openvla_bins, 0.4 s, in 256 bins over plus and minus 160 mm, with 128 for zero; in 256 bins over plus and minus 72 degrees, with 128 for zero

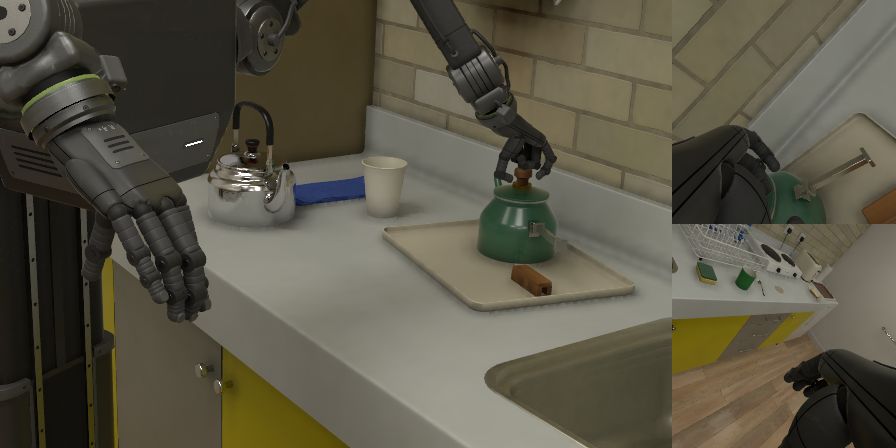R -137 42 779, -4 95 31, 84 20 -50, 81, tips 13 -10 103, 18 89 104, 3 90 105, -11 90 102, -24 88 86. L 297 -66 1732, -3 95 32, -90 11 -42, 28, tips 13 -11 91, 13 -68 92, 5 -36 62, -8 -34 54, -18 -33 49. Base. Camera 626, 4 -95 -31

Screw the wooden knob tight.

128 128 128 128 128 128 255 128 128 128 128 128 128 128 128 128 128 128 128 128 128 128 121 185 110 128 134 131 90 128 128 128 128 128 128 128 128 129 128 128 129 128 128 129 128 128 128
